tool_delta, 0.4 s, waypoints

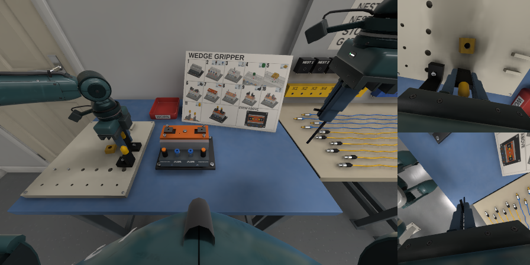R 266 159 228, 1 100 0, 35 0 94, 4. L -257 347 318, 0 100 1, 0 -1 100, 31. Base. Head 0 43. Camera 1245, 0 68 73, 100 0 0

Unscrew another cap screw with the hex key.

R500500500500500500496 L500500501500500500515 B500500500
